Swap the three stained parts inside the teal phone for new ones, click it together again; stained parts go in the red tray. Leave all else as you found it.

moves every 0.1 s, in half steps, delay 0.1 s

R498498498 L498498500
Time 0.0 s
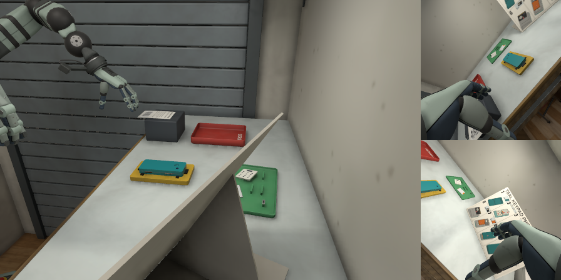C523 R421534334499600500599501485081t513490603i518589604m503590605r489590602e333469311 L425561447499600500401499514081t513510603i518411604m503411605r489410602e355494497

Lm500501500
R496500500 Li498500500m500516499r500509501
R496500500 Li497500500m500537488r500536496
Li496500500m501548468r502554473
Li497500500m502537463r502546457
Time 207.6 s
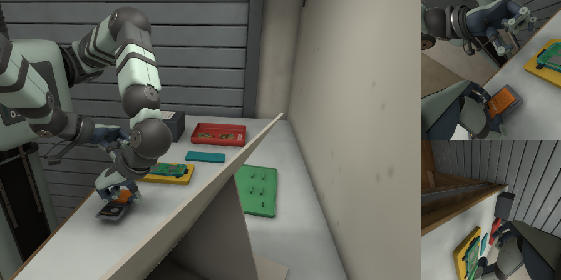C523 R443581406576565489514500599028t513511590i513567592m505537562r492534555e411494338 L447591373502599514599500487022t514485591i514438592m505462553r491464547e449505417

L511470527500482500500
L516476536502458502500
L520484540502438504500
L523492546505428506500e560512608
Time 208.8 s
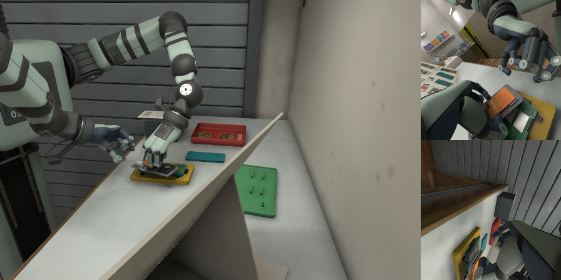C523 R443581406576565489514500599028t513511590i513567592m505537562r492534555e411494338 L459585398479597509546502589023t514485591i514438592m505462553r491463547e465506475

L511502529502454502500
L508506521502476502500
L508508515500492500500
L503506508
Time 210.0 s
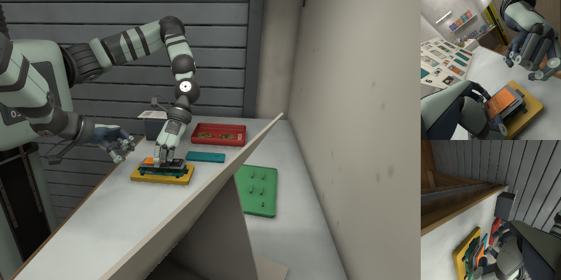C523 R443581406576565489514501599028t513511590i513567592m505537562r492534555e411494338 L463586406476597502513501599023t514485591i514438592m505462553r491463547e462509490

hold
hold
L496498496
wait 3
L498504498502500502500
L498508498504500502500
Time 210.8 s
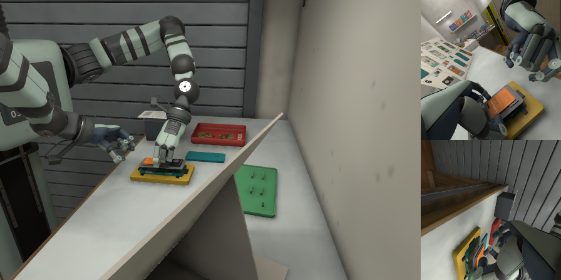C523 R443581406576565489514500599028t513511590i513567592m505537562r492534555e411494338 L463586406476597502514501599023t514485591i514438592m505462553r491463547e462509490

L498508498504500502500
L498506498
L496506500502500502500
L496506500t500496499i500504499
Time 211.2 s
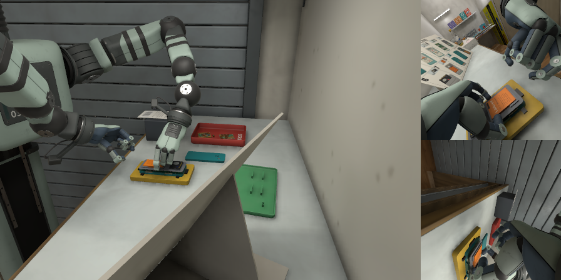C523 R444581406576565489514500599028t513511590i513567592m505537562r492534555e411494338 L463588406475597505514499599023t514485591i514438592m505462553r491463547e463509488

L498504498t500499500i500501500
Lt500501500i500499500
hold
Lt500501500i500498500
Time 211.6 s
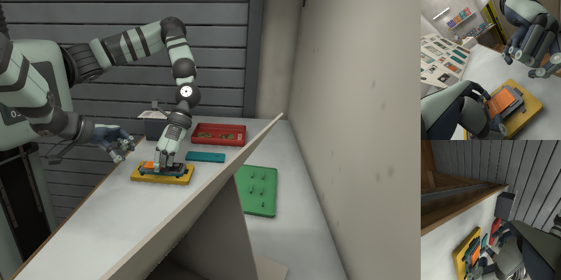C523 R443581406576565489514501599028t513511590i513567592m505537562r492534555e411494338 L462589406474596505514498599023t514485591i514438592m505462553r491463547e463509487

Lt500502500i500497500m500501503r500501502
Lm500500505r500502505
Lm500500505r500502506
Lm500500505r500502506
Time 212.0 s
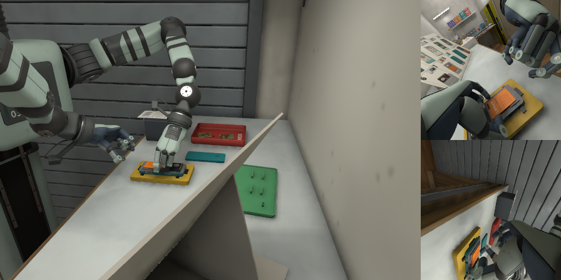C523 R443581406576565489514500599028t513511590i513567592m505537562r492534555e411494338 L463589406474596505514498599025t514487591i514435592m505463554r492464548e463509487

L496496500t500499500m500501504r500501504
L496492500m500501504
L498490500
L498488500r500500501
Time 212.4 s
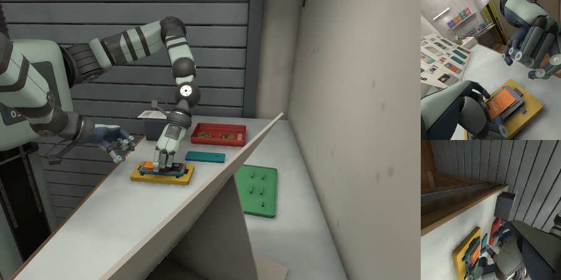C523 R443581406576565489514500599028t513511590i513567592m505537562r492534555e411494338 L462588406474596505514498599026t514487591i514434592m505463561r492466554e463509487

L498488498
L498488498
hold
hold
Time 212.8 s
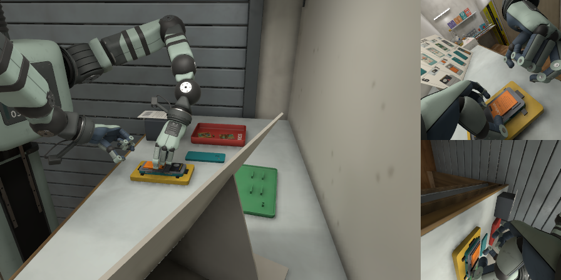C523 R443581406576565489514501599028t513511590i513567592m505537562r492534555e411494338 L462586406474596505514498599025t514486591i514434592m505463562r492466555e462508488

hold
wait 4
L500500500499500494500t500497500i500504500
L504500500497500490500t500496500i500505500
L508500497496500482500i500505500
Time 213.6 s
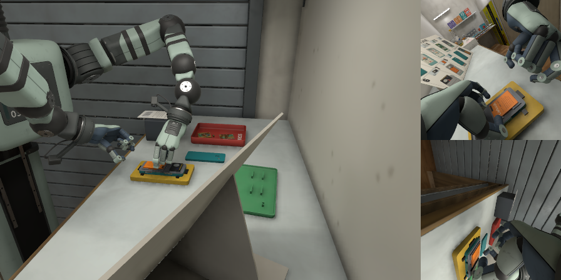C523 R444581406576565489514500599028t513511590i513567592m505537562r492534555e411494338 L463586406475597505514498599025t514486591i514435592m505463562r492466555e462508488

L510502497495498476500i501505500
L512502497495498474500t500498500
L512504497495500474500i500502500
L510508497496500480500t501497500
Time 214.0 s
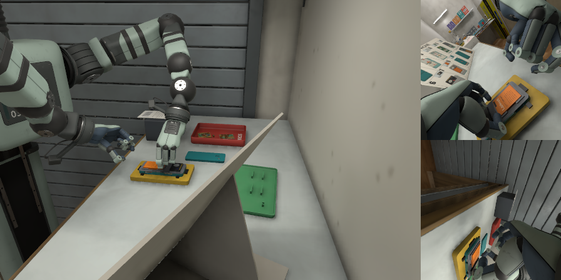C523 R443581406576565489514501599028t513511590i513567592m505537562r492534555e411494338 L466587405490599502513500599018t514482591i514441592m505463562r492466555e461507489

L504512500499500488500t500498499i500504499
L502514500t500500499i500500499
L498514498500500498500t500499500i500499500
L498514498i500498500
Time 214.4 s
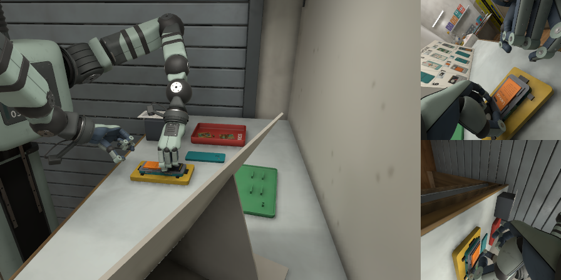C523 R443581406576565489514501599028t513511590i513567592m505537562r492534555e411494338 L468589405500600500513500599014t514480591i514443591m505463562r492466555e461507489

L498516500
L498520500i499498502
L498524500
L498524498
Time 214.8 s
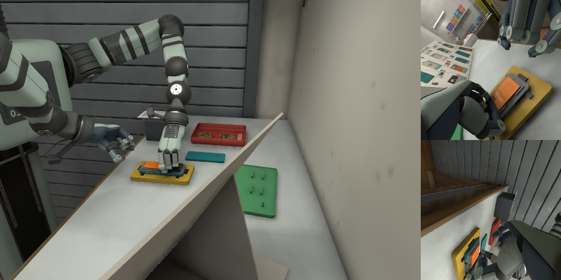C523 R443581407576564489514501599028t513511590i513567592m505537562r492534555e411495338 L468590405501600499513501599013t514479590i515443590m505463562r492466555e462508489

L498522498t500503502i499495503
L498510500t500505502i499492503e502512502
L496496500t499506502i498491503
L496486500500500504500i498490503
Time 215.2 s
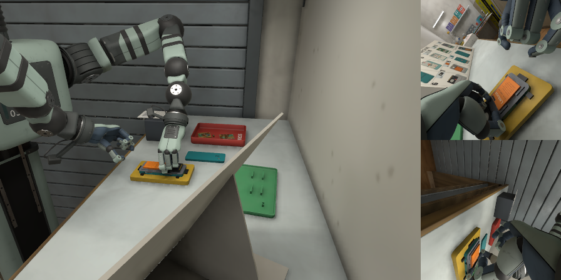C523 R443581407576564489514500599028t513511590i513567592m505537562r492534555e411495338 L468590405501600500513500599014t514480589i514443590m505463562r492466555e462508489

L492478503501500506500t499505501
L486480502504500514500t500501500i500499500
L480486502505500524500t500499500i500503499
L480492500505500528500i501504498
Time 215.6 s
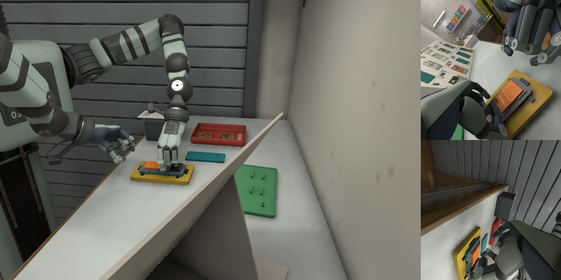C523 R444581406576565489514501599028t513511590i513567592m505537562r492534555e411494339 L467587405495600501513500599025t513486591i513434593m505463562r492466555e461507490

L482496500505502528500
L486496502504502520500t500499499
L490496501503500512500i500501500
hold
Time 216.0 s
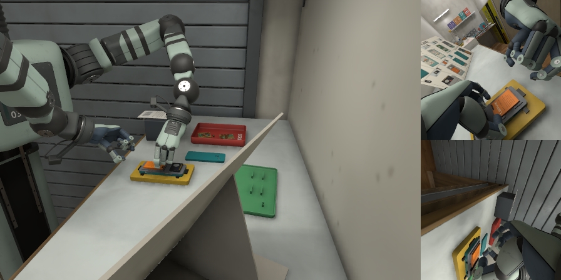C523 R444581406575565489514501599028t513511590i513567592m505537562r492534555e411494339 L463586406477597504514499599021t513484591i514437591m505463562r492466555e462508488

L496500498500500502500
hold
hold
hold
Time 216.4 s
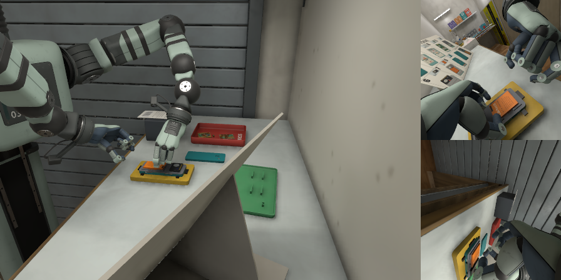C523 R443581406576565489514501599028t513511590i513567592m505537562r492534555e411494339 L462586406474597505513499599020t513483590i514438591m505463562r492466555e462508488

hold
hold
L504500500499500494500t501497500i501503500
L514500498499500488500t501495500i501505500
L526502497496500480500
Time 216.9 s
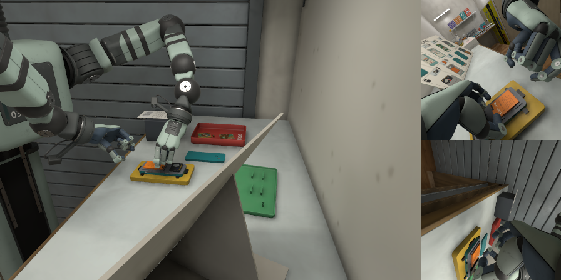C523 R443581406576565489514501599028t513511590i513567592m505537562r492534555e411494339 L464586406477597504513499599019t514482590i514439591m505463562r492466555e462508488

L534502494495500474500i500504500
L534502494495500472500t500498500
L530502495495500476500
L520506496496500484500t500501500i500501500
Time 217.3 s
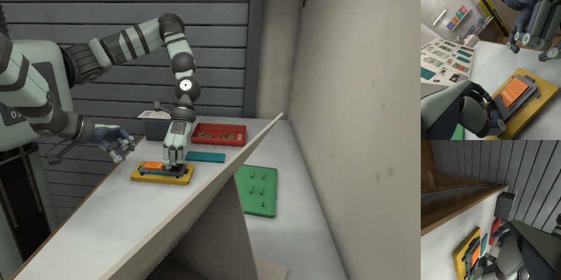C523 R443581406576565489514500599028t513511590i513567592m505537562r492534555e411494339 L471587405494600501513500599012t514478590i514444591m505463562r492466555e462507488

L510508499499500490500t500496499i501506498m500500499r500500499
L502512500t500499500i500500501m500500501r500499500
L498512498t500497499i500503499m500500499r500500499
L496514498t500501501i499497501m500500501r500500501
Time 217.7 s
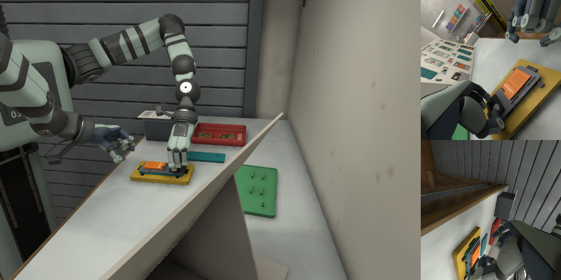C523 R443581406576565489514501599028t513511590i513567592m505537562r492534555e411494339 L474589405500600500513500599008t514476589i515447590m505464562r492466555e462507488

L496520500i499496502
Lt501501502i499495503
Lt501503503i499493503
L498506500t501506503i499490503
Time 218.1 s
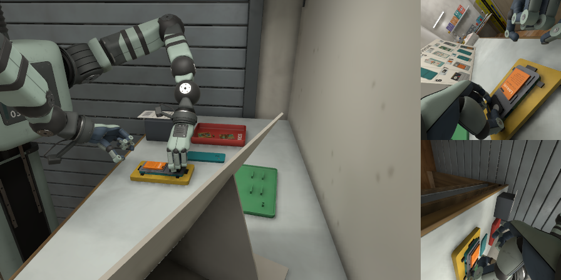C523 R443581407576564489514501599028t513511590i513567592m505537562r492534555e411494338 L474589404501600499514501599008t514476589i515447590m505464563r492466556e462507488

L496494502t501501502i499497502
L484490504t501498500i500503500m500500499r500500499
L468490505t501490497i502510497m500500497r500500498e496502515
L456490505t501485493i503516492r500500497
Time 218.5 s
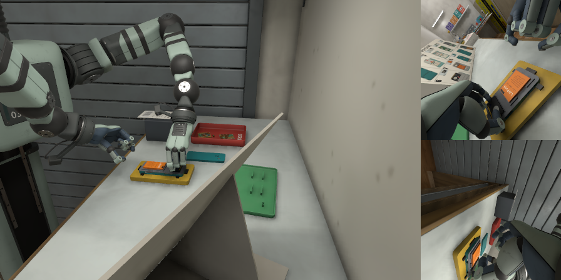C523 R444581406575565489514500599028t513511590i513567592m505537562r492534555e411494338 L473588405500600500513500599012t515477591i514443592m505463563r492466556e462507488

L448494506t501486494i502513494m500500497
L450498505t499506502i498494503m500500502r500500501
L454500505m500500502
L468504503r500500502
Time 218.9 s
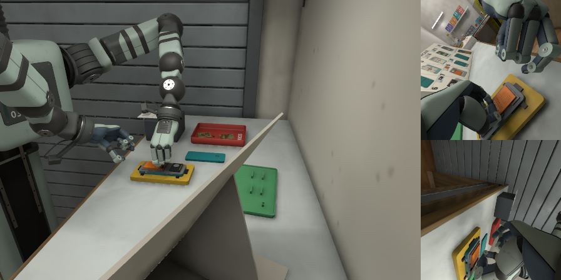C523 R443581406576565489514501599028t513511590i513567592m505537562r492534555e411494339 L462587406500600500513500599000t515468587i516452589m506464560r492466554e460507491

L482508502t500505502m500500501
L492512501
L496512498
L496516500i500499501
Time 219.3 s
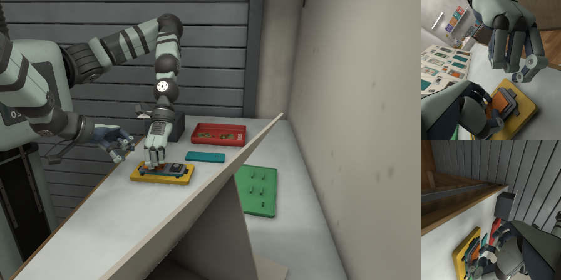C523 R443581406576565489514501599028t513511590i513567592m505537562r492534555e411494338 L459589406500600500513500599008t514476590i515446591m506464562r492466555e460507492

L496520500
L496520500
L496518500t500503502i499496503
L496508500t500505502i499494503
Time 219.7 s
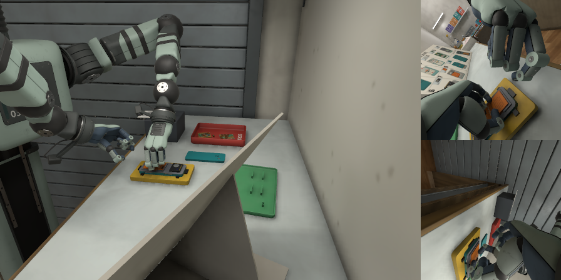C523 R443581407576564489514501599028t513511590i513567592m505537562r492534555e411494338 L459589406501600499513501599008t514476589i515446590m506464562r492466555e460507492

L498498500t500506502i499493503
L502490500t499507502i498492503
L510482499t499505502i498492503
L524482497t500501500i499496501
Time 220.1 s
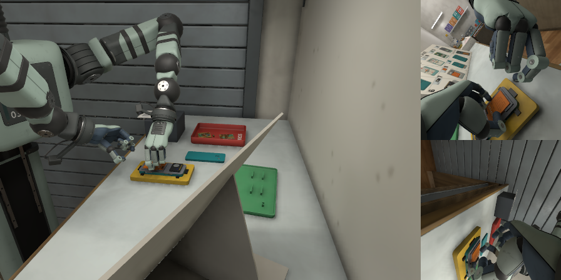C523 R444581406575565489514500599028t513511590i513567592m505537562r492534555e411494338 L460588406500600500513500599017t514481591i514440593m506464562r492466555e460507492

L534486494t500498500i500502499
L529490493i501504498
L519494494t500498499
L510496497
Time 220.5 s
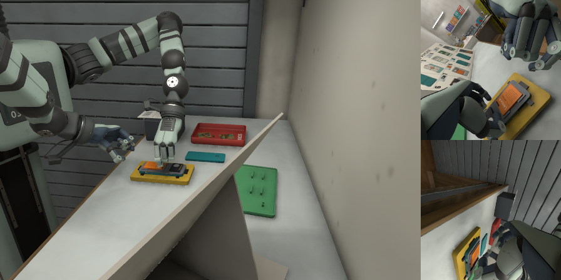C523 R444581406576565489514501599028t513511590i513567592m505537562r492534555e411494339 L466585405500600500513500599016t514480591i514440592m506464562r492466555e460505491

hold
hold
hold
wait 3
L498484500t499505500i499495500
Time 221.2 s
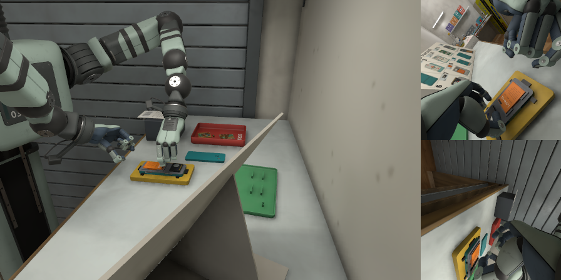C523 R443581406576565489514501599028t513511590i513567592m505537562r492534555e411494339 L467585405500600500513500599015t514480590i514441591m506464562r492466555e460505490

L500474504t499508500i499492500
L518482520t499511501i499489500
L539500542t499512505i499489504
L557510560e490524539
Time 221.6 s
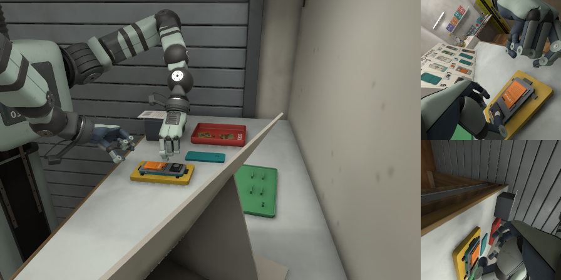C523 R443581406576565489514500599028t513511590i513567592m505537562r492534555e411494339 L470582408500600500513500599028t513488591i513432592m506464562r492466555e459504492

L566514569
L568516571
L566516569
L554522556
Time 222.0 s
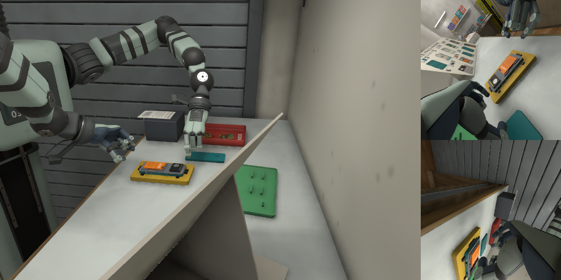C523 R444581407576565489514501599028t513511590i513567592m505537562r492534555e411494338 L484585423500600500513500599038t512495595i513426596m506464562r492466555e456508500

L541530542
L523530524
L507524509
L498512502
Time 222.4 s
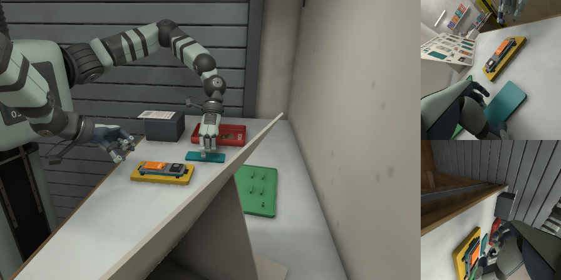C523 R444581406575565489514500599028t513511590i513567592m505537562r492534555e411494338 L492591431500600500514500599038t512495595i513426596m506464562r492466555e456511502

L498502500500498498500
hold
hold
hold
hold
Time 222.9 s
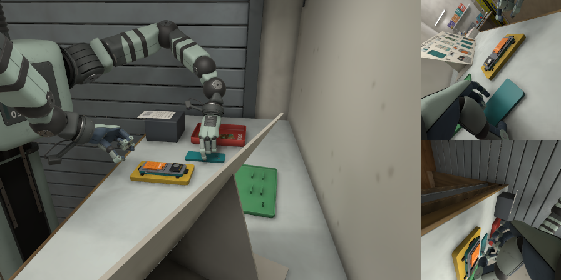C523 R443581406576565489514501599028t513511590i513567592m505537562r492534555e411494338 L492592431500600500513500599038t512495595i513426596m506464562r492466555e456512502

hold
L496506496
L495514494
L497518494
L498514496
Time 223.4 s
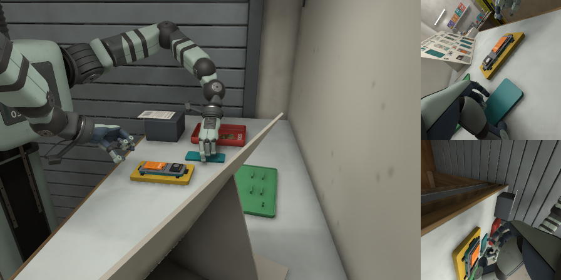C523 R443581406576565489514501599028t513511590i513567592m505537562r492534555e411494338 L492594430500600500513500599038t512495595i513426596m506464562r492466555e457512501

L498514498t500499500
hold
Lt500498500
hold
Li500500501
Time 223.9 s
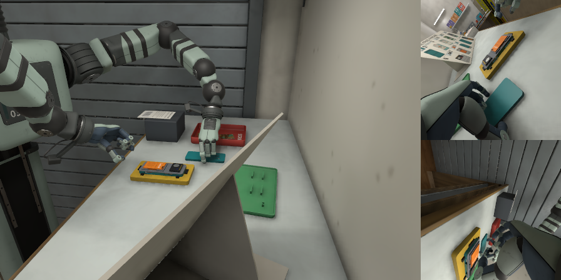C523 R443581407576564489514501599028t513511590i513567592m505537562r492534555e411495338 L492594430501600500513500599038t513496594i513427595m506464562r492466555e458512500

Lt499498501
Lt499498501
hold
Lt499497501
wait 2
L496510500
L496508500t499496498i500501498
Lt500494496i500504496
Li500505496
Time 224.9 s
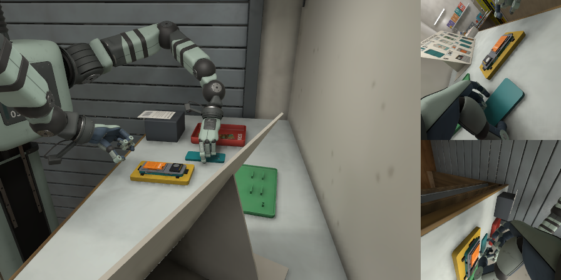C523 R443581406576565489514500599028t513511590i513567592m505537562r492534555e411495338 L492595430501600500513500599036t512494594i513427595m506464562r492466555e457512500

Lt501495498i501505498
Lt501500500i500501500
Lt500498500i500503500
L498500500t500496500i500506500m500500498r500500498
L498500500t500494500i501507499m500500497
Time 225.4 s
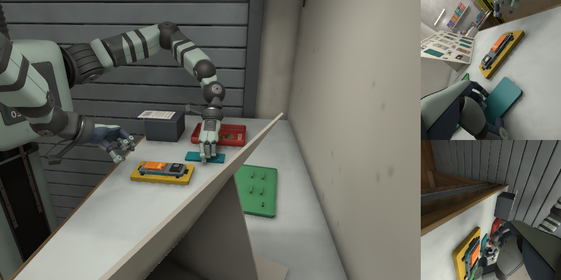C523 R443581406576565489514501599028t513511590i513567592m505537562r492534555e411494338 L492595430500600500513500599031t513490591i513431592m506464562r492466555e458513501

Lr500500497
Lm500500497
Lt500493499i501507498m500500497r500500498
Lr500500498
Lm500500497r500500498
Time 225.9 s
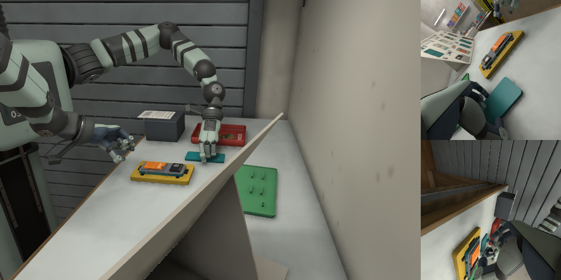C523 R443581406576565489514501599028t513511590i513567592m505537562r492534555e411494338 L492595430500600500513500599029t513490591i513432592m506463558r492466552e457513501

hold
Lm500500498r500500498
L498498500
L498494500i501506499m500499498r500499498
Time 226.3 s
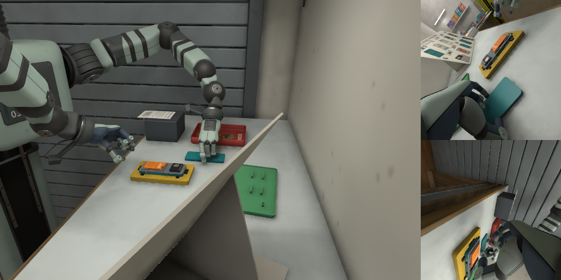C523 R443581407576565489514501599028t513511590i513567592m505537562r492534555e411494338 L492595430500600500513500599029t513489591i513432591m506463555r492466550e457513501

L498490500
L498486498t500497500i500503500m500499500
L498484498
Lt501494499i501506499r500499500
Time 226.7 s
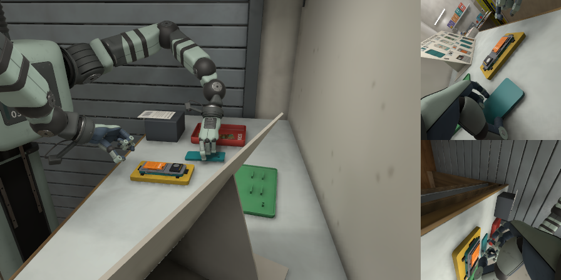C523 R444581406575565489514500599028t513511590i513567592m505537562r492534555e411494338 L492593430500600500513500599029t512489591i513432591m506462554r492465548e457512501

Lt501493499i501507499
Lt501492498i501508498m500500499
Lr500499499
hold
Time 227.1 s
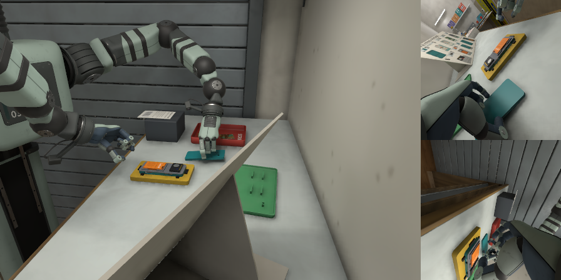C523 R443581406576565489514501599028t513511590i513567592m505537562r492534555e411494338 L492593430500600500513500599029t513488591i513432592m506462554r492464548e457512501

Lt500493498
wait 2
L498502498
L498504498
L498506500
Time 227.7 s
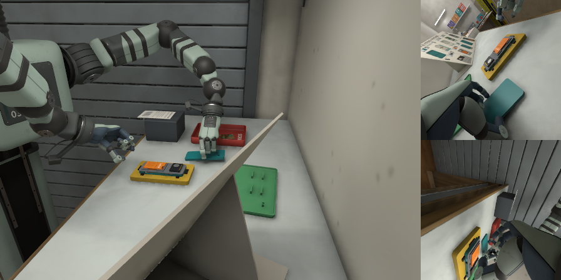C523 R443581406576565489514501599028t513511590i513567592m505537562r492534555e411494338 L492593430500600500513500599028t514488591i513432591m506462553r492464547e457512501

L498506500t500495499i501506499
L496504500t500498500i500502500
Lt500501500i500499500
Lt500501500
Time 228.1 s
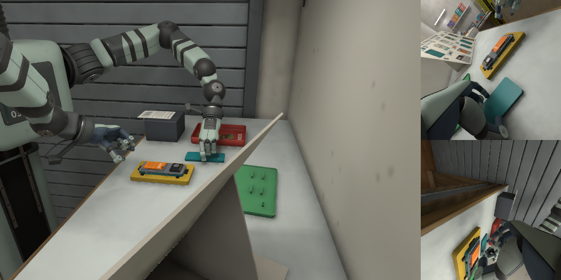C523 R443581406576565489514500599028t513511590i513567592m505537562r492534555e411494338 L492594430500600500513500599028t514488591i513432592m506462553r492464547e457512501

Lt499501500i500498500
Lt500502500i500498501
Lt500503502i500496504
Lt500505503i500497503m500501503r500501502
L498498498i500499502m500501506r500501504
Lt499502501m500501506r500501504
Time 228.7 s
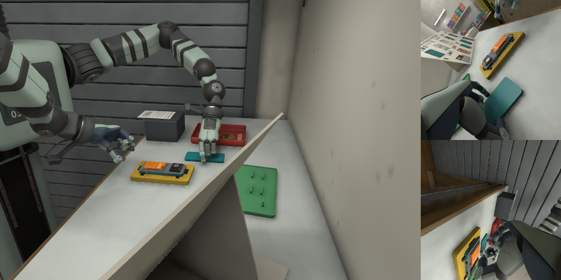C523 R443581406576565489514501599028t513511590i513567592m505537562r492534555e411494338 L492594430500600500513500599035t513492593i513427595m506463555r492464548e457512501

Lm500500505r500501505
L498494500m500500504r500501504
L498490500r500501504
L496484498
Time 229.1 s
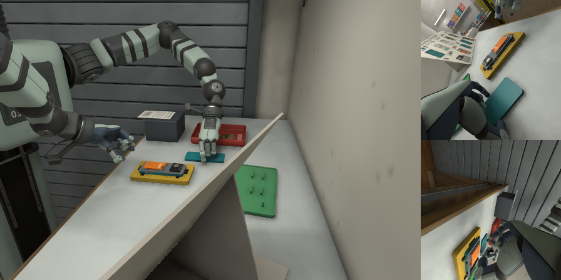C523 R444581406576565489514501599028t513511590i513567592m505537562r492534555e411494338 L492594430500600500513500599035t512493594i513428595m506464561r492466553e457512501

L494480499
L494480499
L496484500
L496490500
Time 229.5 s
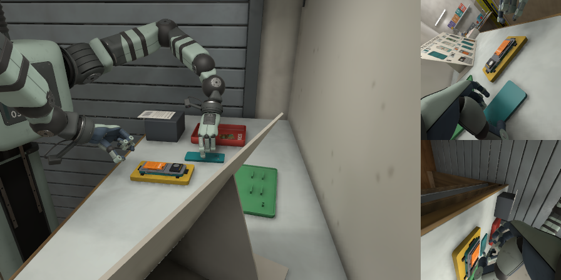C523 R443581406576565489514501599028t513511590i513567592m505537562r492534555e411494338 L491590430500600500513500599035t512493594i513428595m506464562r492466555e456511502

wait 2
L498498498
hold
Lt500502502i499498503
Lt501506508i499492508
Lt501512510i500487509
